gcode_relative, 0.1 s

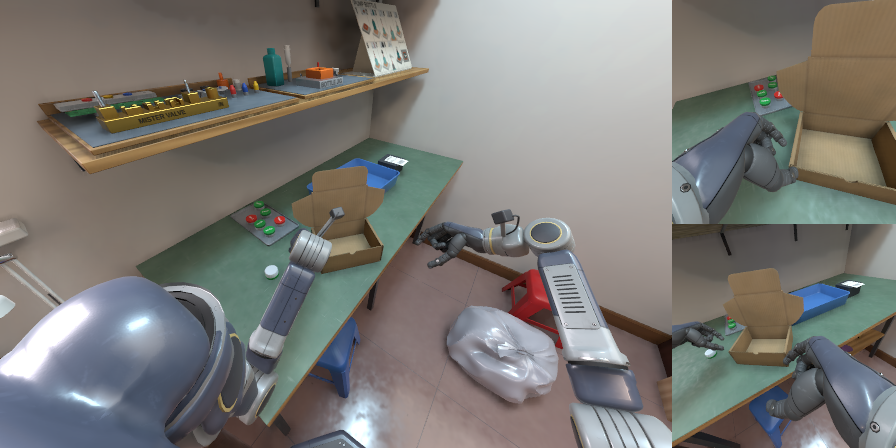R 561 53 193, -44 56 -70, 78 63 1, 41, tips 15 8 124, 15 85 126, 7 43 75, -10 40 66, -21 39 60. L 473 333 132, 51 -9 -85, -21 -98 -2, 22, tips 15 -21 125, 15 -73 125, 6 -43 74, -10 -40 66, -21 -39 60. Base. Head 31 40. Camera 96 43 627, 65 40 -65, 52 -85 0

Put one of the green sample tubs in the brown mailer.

T1 G91 G1 X3.0 Y0.6 Z-1.7 A0.0 B0.2 C0.0 S41.2
T2 G91 G1 X2.8 Y0.5 Z-1.6 A0.0 B0.3 C0.0 S21.9
M100 (base) 1.4 0.3 0.0
